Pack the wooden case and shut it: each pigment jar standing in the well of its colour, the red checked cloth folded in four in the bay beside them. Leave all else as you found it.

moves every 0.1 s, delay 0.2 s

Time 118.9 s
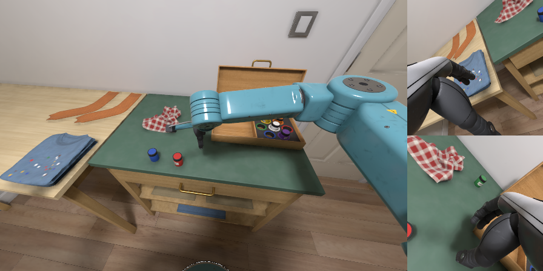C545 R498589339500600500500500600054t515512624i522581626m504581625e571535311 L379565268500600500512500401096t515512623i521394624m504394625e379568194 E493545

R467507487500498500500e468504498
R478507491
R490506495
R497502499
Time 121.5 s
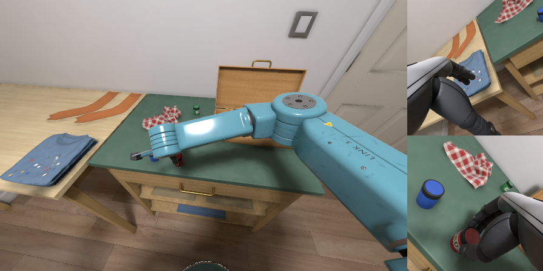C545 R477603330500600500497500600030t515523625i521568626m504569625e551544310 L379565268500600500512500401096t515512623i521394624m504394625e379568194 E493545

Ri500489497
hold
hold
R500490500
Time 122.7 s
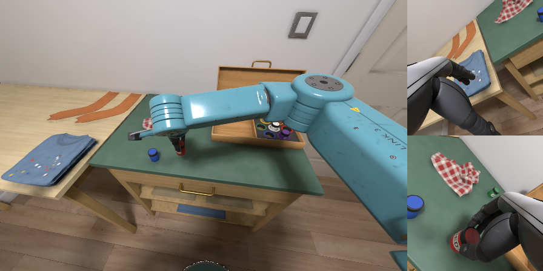C545 R483586332500600501497499600029t515524625i522567626m504568625e558534311 L379566268500600500512500401096t515512623i521394624m504394625e379569194 E493545

R551500518500502500500e549498493
R551500518500502499500e547499490
R551500518500502499500e546500487
R551500518500502500500e545501484
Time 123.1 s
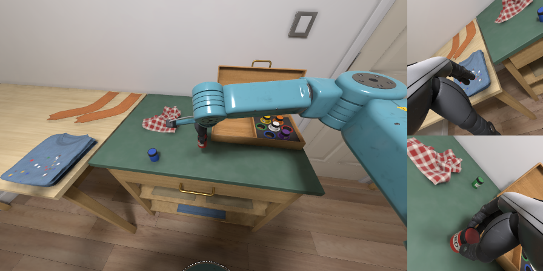C545 R504585339499600500500500600029t515524625i522567626m504568625e578534310 L379565268500600500512500401096t515512623i521394624m504394625e379568194 E493545

R551500518500502500500e541502482
R551500518500503499500e538502481
R551500518e534502480
R551500518500502500500e533502478
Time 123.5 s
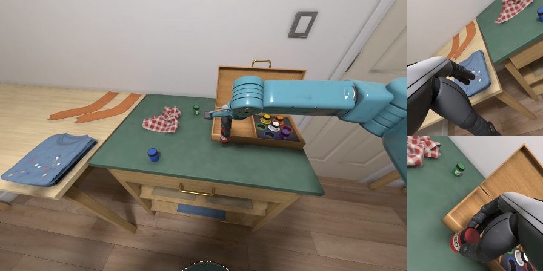C545 R526585347500600500503500600029t515524625i522567626m504568625e597534303 L379566268500600500512500401096t515512623i521394624m504394625e379569194 E493545

R551500518500502500500e531502477
R551500518500502500500e525502479
R551499518500502500500e523501479
R551500518500503500500e520501480
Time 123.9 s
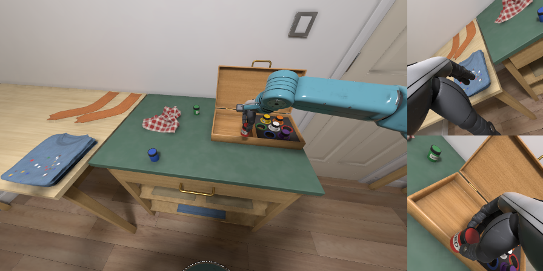C545 R548585355500600500506500600029t515524625i522567626m504568625e611535294 L379565268500600500512500401096t515512623i521394624m504394625e379568194 E493545

R551500518
R551500518500502500500
R552500518500502500500
R552499518501503500500
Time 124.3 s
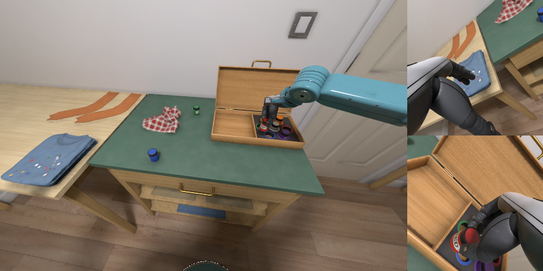C545 R570585362500600500509500600029t515524625i522567626m504568625e620536285 L379566268500600500512500401096t515512623i521394624m504394625e379569194 E493545

R550500517
R544504515500502499500
R536508513
R522514508e500501500
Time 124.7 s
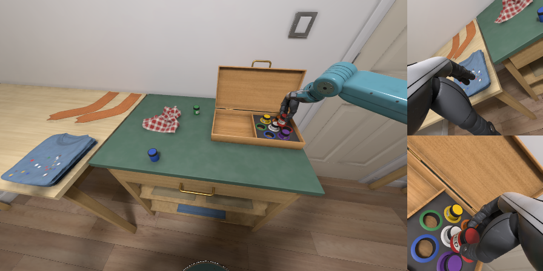C545 R592585370499600500512500599029t515524625i522567626m504568625e623537281 L379566268500600500512500401096t515512623i521394624m504394625e379569194 E493545

R511519504501501500500
R504518502
R501516500
R500509500
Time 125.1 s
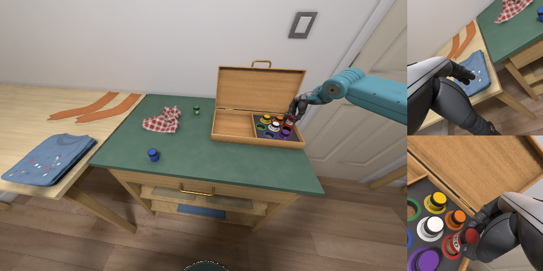C545 R603591374500600500514500599029t515524625i522567626m504568625e624538281 L379566268500600500512500401096t515512623i521394624m504394625e379569194 E493545

hold
R500500500
hold
hold
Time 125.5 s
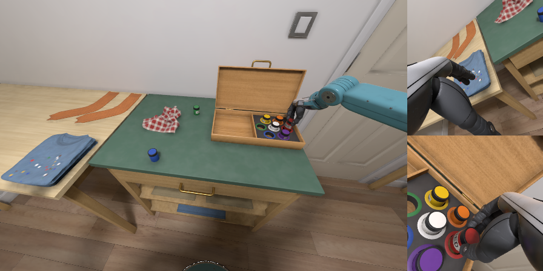C545 R603595374500600500514500599029t515524625i522567626m504568625e623540281 L379566268500600500512500401096t515512623i521394624m504394625e379569194 E493545

R500503500
R500507500
R500511500
R500512500
R500511500
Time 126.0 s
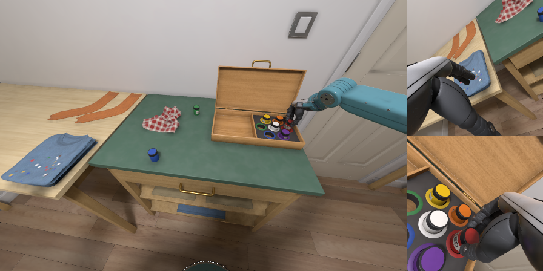C545 R603597374500600500514500599029t515524625i522567626m504568625e623540281 L379566268500600500512500401096t515512623i521394624m504394625e379569194 E493545

R500509500
R500505500
hold
hold
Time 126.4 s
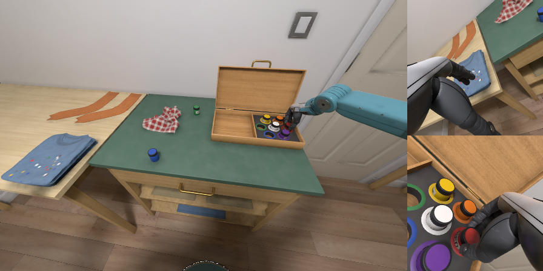C545 R603601374500600500514500599029t515524625i522567626m504568625e623542281 L379566268500600500512500401096t515512623i521394624m504394625e379569194 E493545

Rt501507499i499495499m500498499
Rt500499500i500499500m500499500
Ri500501500m500501500
Rt500499500i500502500m500502500
Rt500499500i500502500m500503500
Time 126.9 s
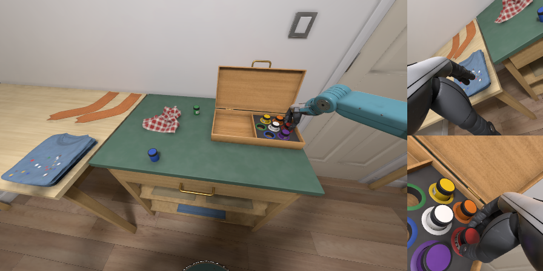C545 R603601374500600500514500599030t515523625i521568626m504568625e623542281 L379566268500600500512500401096t515512623i521394624m504394625e379569194 E493545

Rt500497500i500503500m500503500
Rt500493500i500507500m500507500
Rt500496500
hold
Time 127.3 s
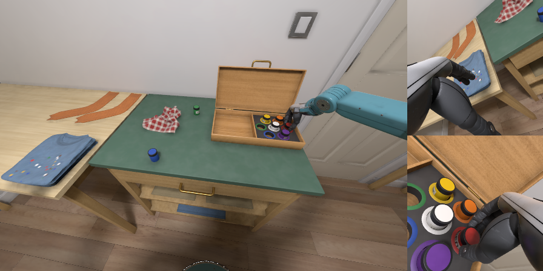C545 R603602374500600500514500599035t515521625i522570626m504571625e623542281 L379566268500600500512500401096t515512623i521394624m504394625e379569194 E493545

hold
hold
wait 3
R499490500
R498480500
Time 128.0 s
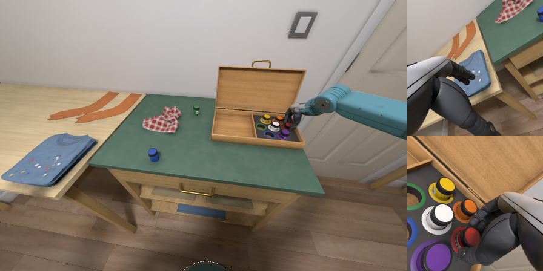C545 R603602374500600500514500599045t515517625i522577626m504577625e623542281 L379566268500600500512500401096t515512623i521394624m504394625e379569194 E493545

R491474498500499500500
R482476495499497500500t501499500i499501500m501501500
R469483492499496500500t501495500i499505500m501505500
R458492489500495500500e496494506
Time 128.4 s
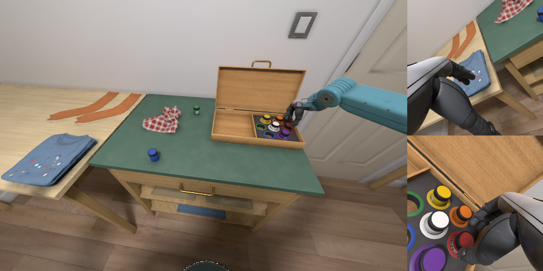C545 R601595374500600501514499599045t515517625i522577626m504577625e623540281 L379566268500600500512500401096t515512623i521394624m504394625e379569194 E493545

R451497488500494500500m500503500
R449499487500494500500
R448500487500494500500
R448500486500494500500
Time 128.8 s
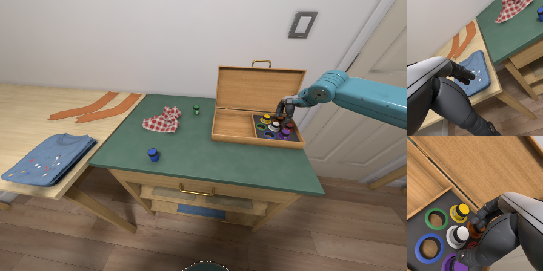C545 R585590369500600500507500600054t515513625i521581626m504581625e622538282 L379566268500600500512500401096t515512623i521394624m504394625e379568194 E493545

R448500487499494501500e485497516
R448500487499494501500e482496518
R448500487500494500500e480498519
R448500486500494500500e477500520
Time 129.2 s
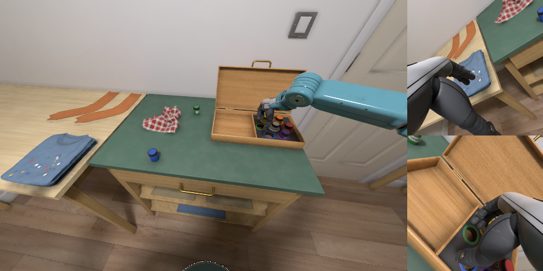C545 R563590364500600500498500600054t515512625i521581626m504581625e617538288 L379566268500600500512500401096t515512623i521394624m504394625e379568194 E493545

R448500487500494500500e475500520
R448500487500494500500e472499520
R448500487500494500500e470499519
R448500487500494501500e467500518
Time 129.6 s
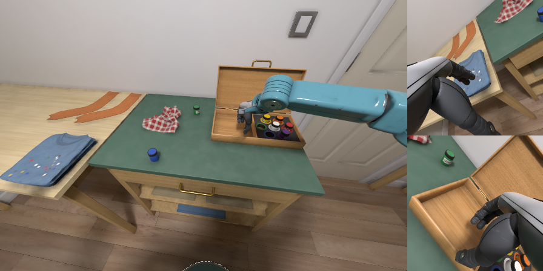C545 R540589358500600500489500599054t515512625i521581626m504581625e607537297 L379565268500600500512500401096t515512623i521394624m504394625e379568194 E493545

R448500486500494501500e465500517
R449500486500494500500e463500516
R449500487500494500500e461500514
R448500487500494500500e459500512
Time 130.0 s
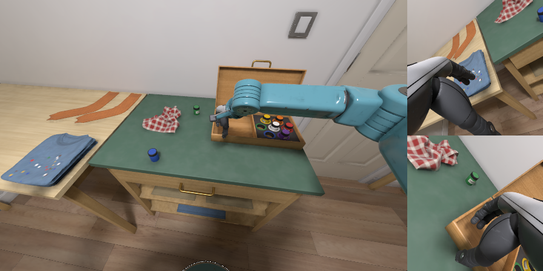C545 R518590352500600500480500598054t515512625i521581626m504581625e593537305 L379566268500600500512500401096t515512623i521394624m504394625e379568194 E493545

R448500487500493500500e459500509
R448500487500494500500e457501507
R448499487500494501500e456501504
R448500486500494501500e457501501
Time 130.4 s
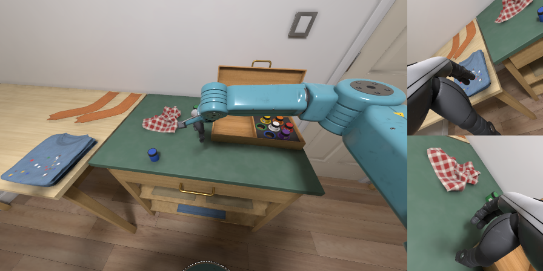C545 R496590347500600500471500596054t515512625i521581626m504581625e576537310 L379565268500600500512500401096t515512623i521394624m504394625e379568194 E493545

R449499486500494500500
R449500487500494500500
R450502488501494501500
R455504488501494501500
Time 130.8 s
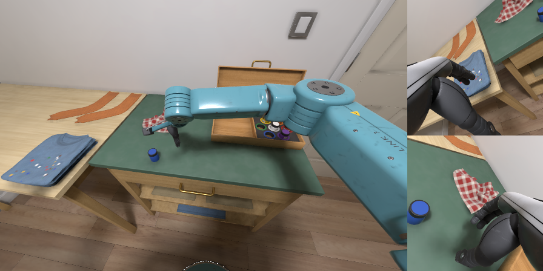C545 R473590341500600499463501593054t515512625i521581626m504581625e556537311 L379566268500600500512500401096t515512623i521394624m504394625e379569194 E493545

R465506490e469503492
R477508494500497500500e478502493
R488506498
hold
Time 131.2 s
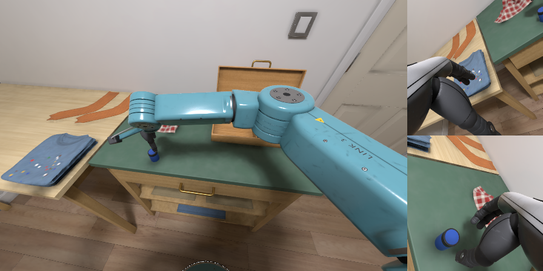C545 R455591336500600500456500590054t515512625i521581626m504581625e539539308 L379565268500600500512500401096t515512623i521394624m504394625e379568195 E493545

hold
R501500500
R501501500
R501505500
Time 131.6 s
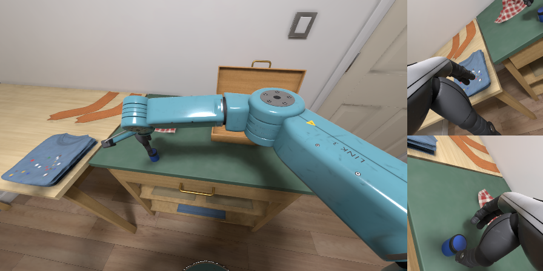C545 R451593336500600500454500589054t515512625i521581626m504581625e536540307 L379566268500600500512500401096t515512623i521394624m504394625e379569194 E493545

R500512500e501512500
R500518500e501520499
R501520500
R501518500
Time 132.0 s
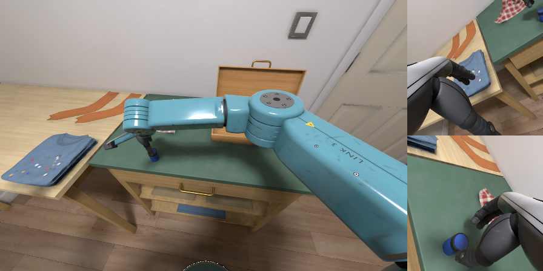C545 R452595336500600500454500589054t515512625i521581626m504581625e536542307 L379566268500600500512500401096t515512623i521394624m504394625e379569194 E493545

R501515500
R500509499
hold
hold
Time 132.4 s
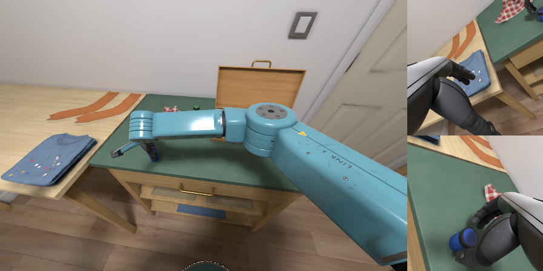C545 R452603335500600500455500589054t515512625i521581626m504581625e536548306 L379566268500600500512500401096t515512623i521394624m504394625e379568194 E493545

Rt500504500i500497500m500497500
Rt500509500i500492500m500491500
Rt500513500i500488500m500488500
Rt500512500i500487500m500488500
Rt500509500i500493500m500494500
